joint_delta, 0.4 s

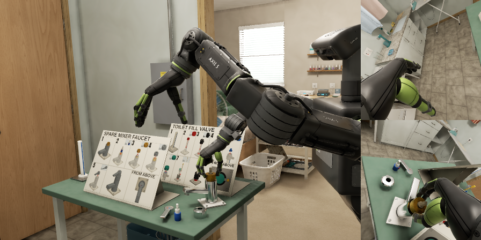R joints 115 70 -126 123 -121 48 -126, 455 -272 127, 1 0 -100, 98 20 1, 37, tips 13 20 124, 24 72 126, 5 72 126, -10 43 56, -22 42 51. L joints 109 31 -69 79 73 -98 44, 568 161 421, 0 0 -100, -100 0 0, 96, tips 15 12 123, 21 -106 124, 4 -106 125, -13 -107 122, -28 -104 102. Torso joints 461. Base. Camera 420 1055 572, 11 -98 -16, -99 -10 -5

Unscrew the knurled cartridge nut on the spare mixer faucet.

R367411646523414803914512t502496500i500507500m501506499r500498506l501497507 L496502499504499503502500 T503 B500500500
